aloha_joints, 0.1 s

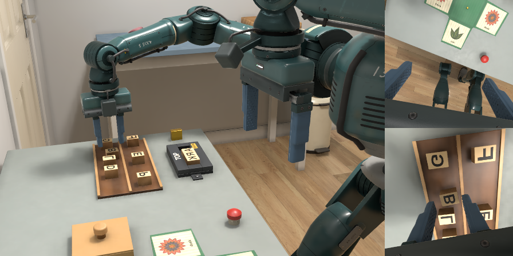R joints 111 38 -120 63 -68 83 113, 577 -323 57, -1 0 -100, -100 6 1, 41. L joints 134 35 -110 89 -55 98 -130, 448 175 239, 0 0 -100, 0 -100 0, 110. Torso joints 259. Base. Camera 783 671 502, -36 -85 -39, -92 40 -2
[2.337, 0.609, -1.915, 1.550, -0.963, 1.713, -2.267, 1.00, 1.931, 0.663, -2.091, 1.107, -1.186, 1.457, 1.978, 0.37, 0.259, 0.000, 0.000, 0.000]

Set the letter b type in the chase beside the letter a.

[2.337, 0.609, -1.915, 1.550, -0.963, 1.713, -2.267, 1.00, 1.910, 0.666, -2.094, 1.115, -1.194, 1.433, 1.983, 0.37, 0.259, 0.000, 0.000, 0.000]
